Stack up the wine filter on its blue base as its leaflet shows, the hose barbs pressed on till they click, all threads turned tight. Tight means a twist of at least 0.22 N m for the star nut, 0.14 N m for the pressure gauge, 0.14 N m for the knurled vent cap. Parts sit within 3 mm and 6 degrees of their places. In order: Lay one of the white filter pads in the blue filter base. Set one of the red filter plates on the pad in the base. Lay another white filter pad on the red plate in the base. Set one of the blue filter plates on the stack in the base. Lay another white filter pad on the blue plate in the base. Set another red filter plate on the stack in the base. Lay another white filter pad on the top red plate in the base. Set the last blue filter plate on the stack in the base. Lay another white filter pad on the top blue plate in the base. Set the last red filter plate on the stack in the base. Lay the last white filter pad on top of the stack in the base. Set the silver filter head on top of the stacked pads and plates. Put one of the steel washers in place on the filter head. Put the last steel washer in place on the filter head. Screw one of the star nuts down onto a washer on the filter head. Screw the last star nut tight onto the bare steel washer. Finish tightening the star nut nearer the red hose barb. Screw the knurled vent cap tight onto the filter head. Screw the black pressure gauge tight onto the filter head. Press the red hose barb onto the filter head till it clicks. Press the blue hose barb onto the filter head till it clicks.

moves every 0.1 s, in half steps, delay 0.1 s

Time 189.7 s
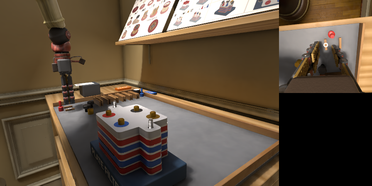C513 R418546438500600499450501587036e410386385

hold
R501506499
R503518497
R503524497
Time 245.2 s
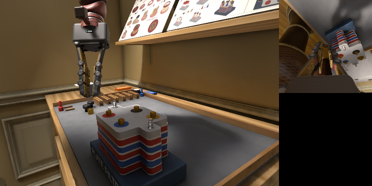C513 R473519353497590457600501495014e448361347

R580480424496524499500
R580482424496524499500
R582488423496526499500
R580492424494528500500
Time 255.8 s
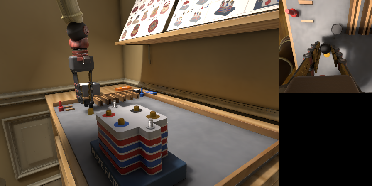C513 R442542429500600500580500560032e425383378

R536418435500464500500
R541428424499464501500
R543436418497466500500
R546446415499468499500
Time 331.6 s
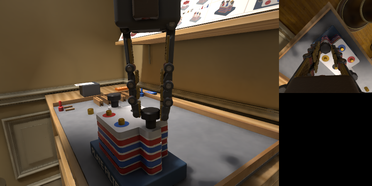C513 R506520316500600500401500515032e463356306

R499496499500520500500
R499496499500520500500
R499496499500520500500
R499496499500518500500
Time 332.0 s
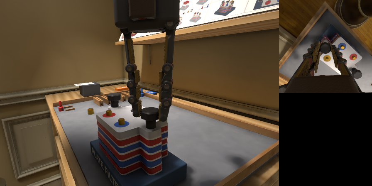C513 R506520316500600500403500525032e463356306

R499496499500518500500
R499496499500520500500
R499496499500520500500
R499496499500520500500
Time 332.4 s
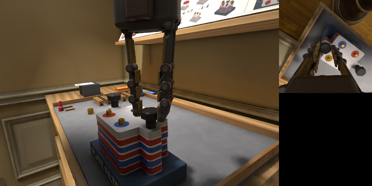C513 R506520316500600500407500536032e463356306

R499496499500520500500
R499496499500520500500
R499496499500518500500
R499496499500520500500
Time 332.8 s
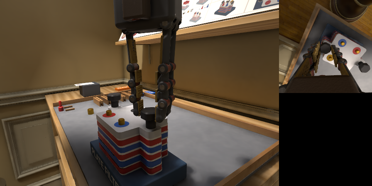C513 R506520316500600500412500547032e463356306

R499496499500532500500
R499496499500542500500
R499496499500540500500
R499498499500490500500
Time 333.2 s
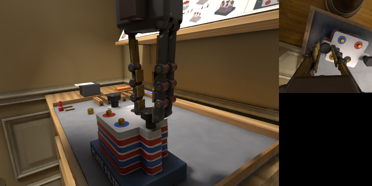C513 R506520316500600500423500564032e463356306

hold
hold
hold
hold
hold
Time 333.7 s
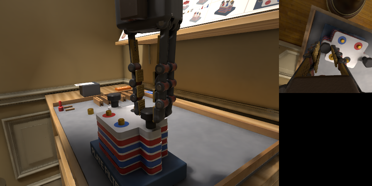C513 R506520316500600500419500558032e464356306

R497498497500498500510
R497498497500498500508
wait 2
R499496499
hold
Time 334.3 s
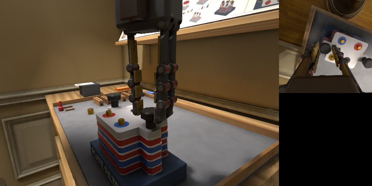C513 R506520316500600500418500558040e464356306

hold
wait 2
R499478499500500500504
R499462499500494500500
R496462504500466500500
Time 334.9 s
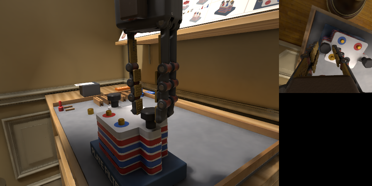C513 R506519316500600500418500558040e463355306

R489478509500432500500
R489488512500410500500
R491490513500402500500
R488490516501398501500
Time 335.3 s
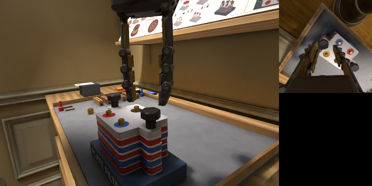C513 R504514318500600500402500521044e459351306

R487488518501398501500
R484488518500398500500
R483490519501398499500
R481492521501398501500
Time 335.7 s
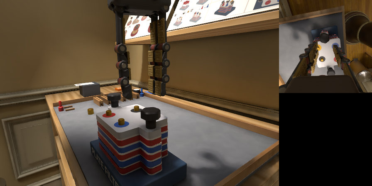C513 R502512322500600500413500451044e457350308

R483492522501398501500
R484492524500398500500
R483494522500398500500
R482494524501400501500
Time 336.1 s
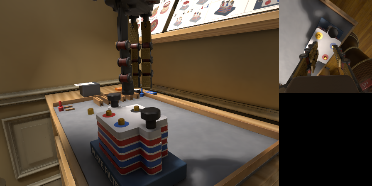C513 R499511327500600500468500405044e454349311

R482496524501400501500
R482496524501398501500
R482496524500398500500
R482496524501398499500
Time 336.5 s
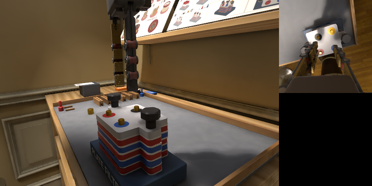C513 R495511333500600500546500411044e452348315

R482498524503398500500
R481498521501398501500
R483500522501398501500
R483500522500398500500
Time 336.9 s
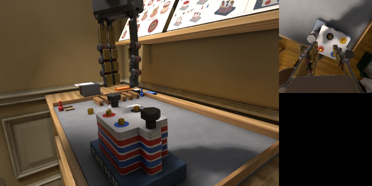C513 R492511338500600500590500456044e450348317

R484500521500398500500
R484500518500398500500
R485502516501398501500
R485504516501398501500
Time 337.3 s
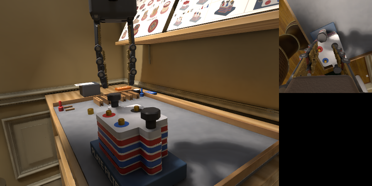C513 R489512343500600499594500535044e449349320

R487504515501400501500
R487504512500404500500
R489504509501412499500
R492502506503432500500
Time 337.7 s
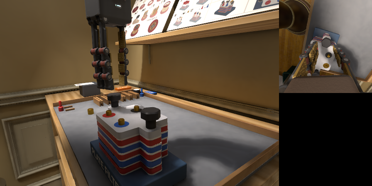C513 R487513346500600499556501583044e448349323

R495500503501454501500
R499498501500476500500
hold
hold
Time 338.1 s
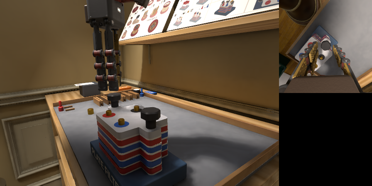C513 R486514348500600500522500597044e448350324

hold
R498504496
R500514497501502501500
R500520497
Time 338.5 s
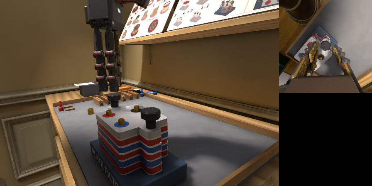C513 R486515348500600500522500598044e448350324

R501518499
R500516497
R497512497
R497506497
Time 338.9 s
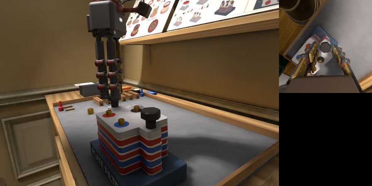C513 R486519348499600500523500597044e451353325

hold
hold
hold
R498498496501500499480
hold
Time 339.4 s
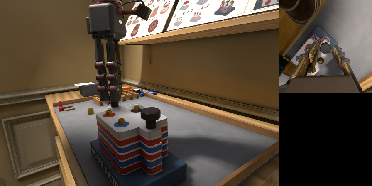C513 R486520348500600500523500597044e452354326

R498498496500500500500
R499496499
hold
hold
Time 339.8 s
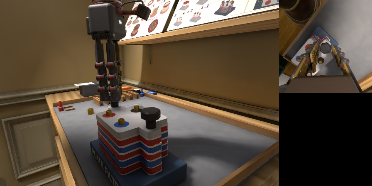C513 R486520348500600500523500597034e452354326

hold
hold
hold
hold
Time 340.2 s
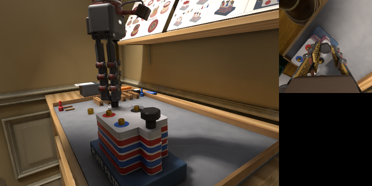C513 R486520348500600500523500597032e452354326

R500498497500526500500
R500498497500570500500
R500498497500606500500
R500498497500618500500
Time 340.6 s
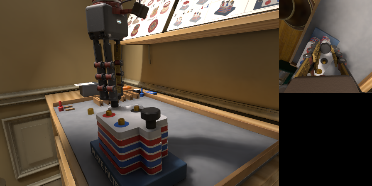C513 R486520348500600500552500586032e452354326

R500498497499620499500
R500498497499622499500
R500498497500622500500
R500498497500620500500
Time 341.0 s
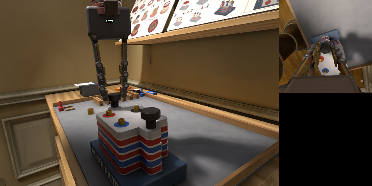C513 R486520348500600500598500518032e452354326

R500498497500620500500
R500498497500622500500
R500498497500622500500
R500498497500620500500
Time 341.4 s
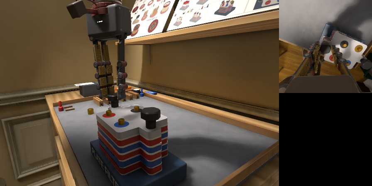C513 R486520348500600500571500430032e452354326

R500498497499620499500
R500498497499622499500
R500498497499622499500
R500498497499622499500
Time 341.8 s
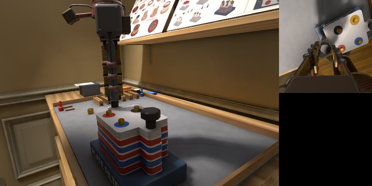C513 R486520348500600500494500400032e452354326

R500498497499606499500
R500498497499580499500
R500498497500552500500
R500498497500532500500
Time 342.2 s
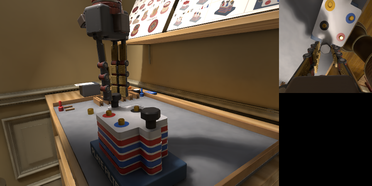C513 R486520348500600500442500418032e452354326

R500498497500522500500
R500498497500518500500
R500498497500518500500
R500498497500518500500
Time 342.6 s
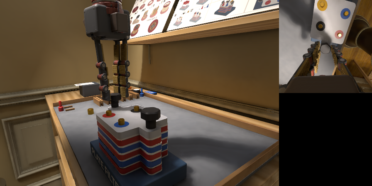C513 R486520348500600500431500428032e452354326

R500498497500518500500
R500498497499518501500
R500498497499518501500
R500498497500518500500
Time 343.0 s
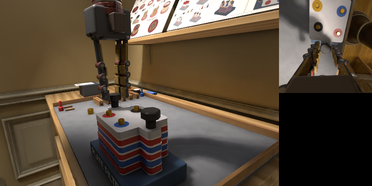C513 R486520348500600500423500436032e452354326

R500498497500518500500
R500498497500518500500
R500498497500518500500
R500498497500518500500
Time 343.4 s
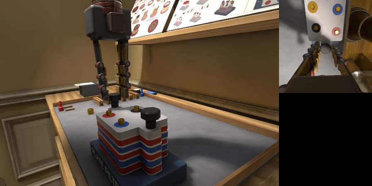C513 R486520348500600500416500445032e452354326

R500498497500518500500
R500496497500500500500
hold
hold
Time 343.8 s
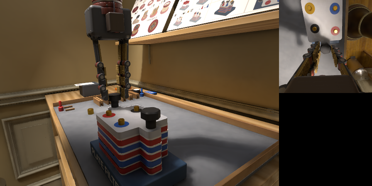C513 R486520348500600500414500449032e452354326

hold
hold
R500496497500498500510
R500496497500498500508
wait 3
R497498497
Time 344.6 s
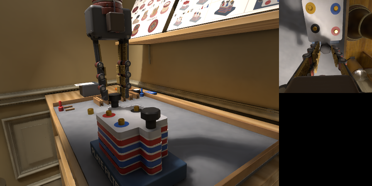C513 R486520348500600500414500449036e452354326

hold
hold
hold
R498478496500500500508
